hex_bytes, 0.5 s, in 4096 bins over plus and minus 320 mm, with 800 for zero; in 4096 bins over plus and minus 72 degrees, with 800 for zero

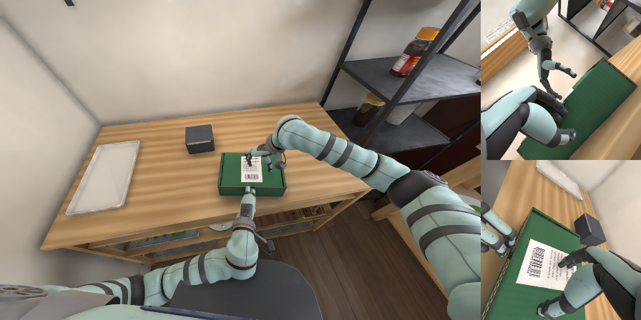R 66 477 337, 14 99 -7, -86 15 49, 70, tips 13 1 105, 18 77 105, 1 91 104. L 27 517 237, 6 77 64, -7 64 -76, 21, tips 13 -22 104, 18 -56 105, 4 -55 104. Base. Head 6 46. Camera 1372, -1 79 61, 100 1 0

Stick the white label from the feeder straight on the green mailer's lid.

90A77A8218008008004FD80080080080080080080A7AA80F800800800800800800B6C8008008008008008007FF7F880A800800800800800
